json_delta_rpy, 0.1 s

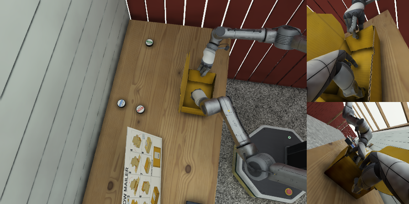R 654 -329 61, 32 44 -84, 3 88 47, 7, tips 17 35 121, 18 66 123, 7 49 68, -11 46 61. L 645 -178 18, 1 0 -100, -55 83 -1, 47, tips 12 -7 133, 16 -93 135, 7 -47 80, -11 -44 71. Base. Camera 718 327 1388, 13 -31 -94, -98 -18 -7

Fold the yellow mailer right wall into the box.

{"right": {"grip": 0.00, "thumb": {"thumb_x": 0.4, "thumb_y": 5.6, "thumb_z": -2.4}, "index": {"index_x": 1.0, "index_y": -5.2, "index_z": -3.0}}, "left": {"grip": 0.31, "thumb": {"thumb_x": 0.0, "thumb_y": -1.1, "thumb_z": -0.4}}}
